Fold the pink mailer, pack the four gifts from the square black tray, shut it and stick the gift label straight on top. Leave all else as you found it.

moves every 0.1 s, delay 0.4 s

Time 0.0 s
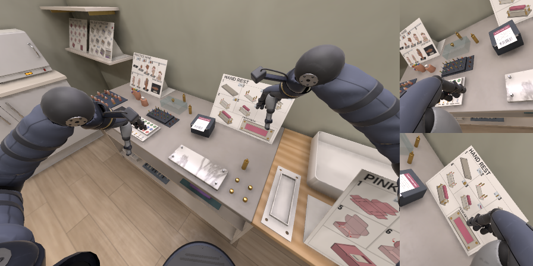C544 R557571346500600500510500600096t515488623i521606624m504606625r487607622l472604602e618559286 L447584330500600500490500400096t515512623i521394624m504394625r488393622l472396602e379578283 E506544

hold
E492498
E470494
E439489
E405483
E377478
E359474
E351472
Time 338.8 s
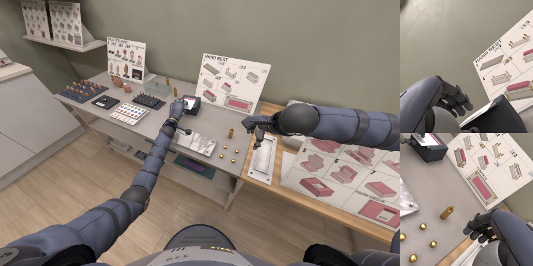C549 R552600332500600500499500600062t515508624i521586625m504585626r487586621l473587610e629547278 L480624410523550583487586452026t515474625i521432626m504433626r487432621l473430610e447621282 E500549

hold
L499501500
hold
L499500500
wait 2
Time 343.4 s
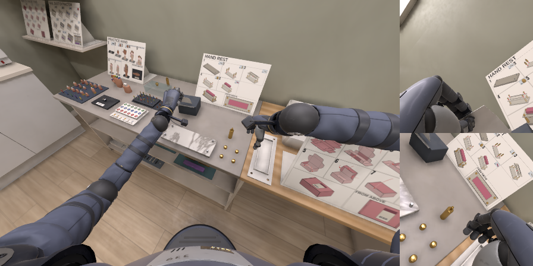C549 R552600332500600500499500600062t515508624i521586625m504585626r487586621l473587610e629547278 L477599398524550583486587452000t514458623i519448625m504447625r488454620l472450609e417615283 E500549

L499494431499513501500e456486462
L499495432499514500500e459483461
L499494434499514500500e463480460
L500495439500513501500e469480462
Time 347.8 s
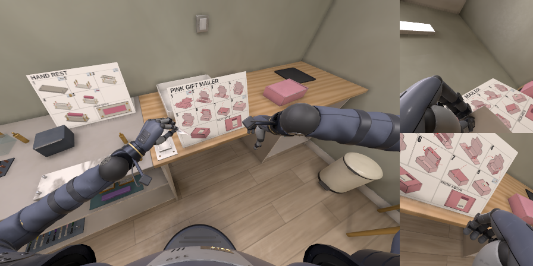C549 R553600332500600500499500600062t515508624i521586625m504585626r487586621l473587610e629547278 L477592336552553567467585458000t514458623i519448625m504447625r488454620l472450609e379601248 E500549

B500500413
B500500415
B500500416
B500500418
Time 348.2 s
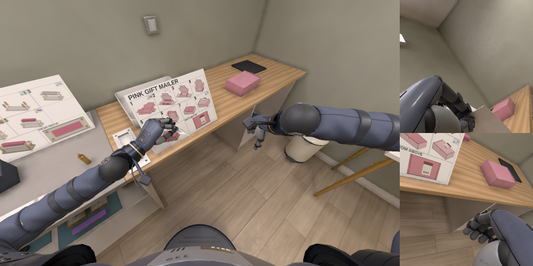C549 R553600332500600500499500600062t515508624i521586625m504585626r487586621l473587610e629547278 L477592336552553567467585458000t514458623i519448625m504447625r488454620l472450609e380601248 E500549

B500500420
B500500422
B500500425
B500500428
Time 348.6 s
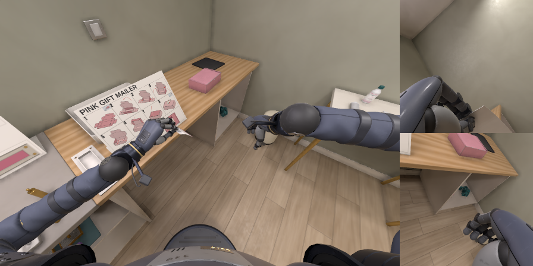C549 R553600332500600500499500600062t515508624i521586625m504585626r487586621l473587610e629547278 L477592336552553567467585458000t514458623i519448625m504447625r488454620l472450609e379601248 E500549

B500500431
B499500435
B499500439
R499499499 B500500443
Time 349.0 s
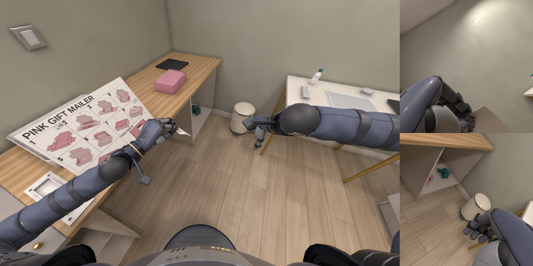C549 R553600332500600500499500600062t515508624i521586625m504585626r487586621l473587610e629547278 L477592336552553567467585458000t514458623i519448625m504447625r488454620l472450609e379601248 E500549

B501500447
B500500452
B500500457
L499500499 B500500462
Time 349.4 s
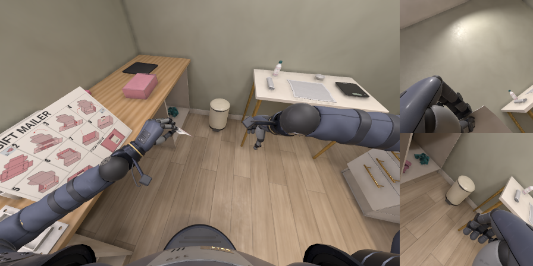C549 R553600332500600500499500600062t515508624i521586625m504585626r487586621l473587610e629547278 L477592336552553567467585458000t514458623i519448625m504447625r488454620l472450609e379601248 E500549

R499500500 B500500467
B500500472
B500500478
B500500483
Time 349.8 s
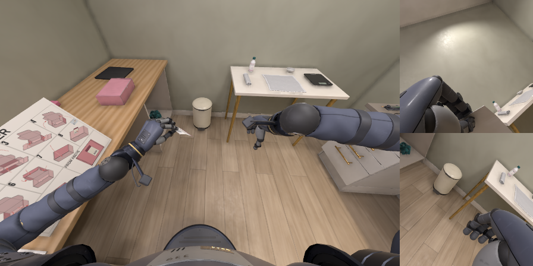C549 R553600332500600500499500600062t515508624i521586625m504585626r487586621l473587610e629547278 L477592336552553567467585458000t514458623i519448625m504447625r488454620l472450609e379601248 E500549

R499500500 L499499499 B500500488
B500500493
L499500500 B501500498
B505500500
